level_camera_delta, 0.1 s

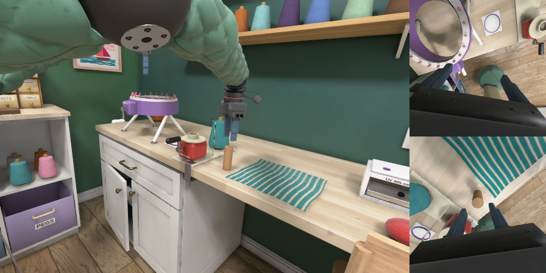R 103 179 695, 0 100 0, 29 0 -96, 49. L -274 -26 962, 0 100 0, 29 0 -96, 110. Camera 313, 2 26 96, 100 -6 0

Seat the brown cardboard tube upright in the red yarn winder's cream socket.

R501513500500500500500 L500500500500500500500
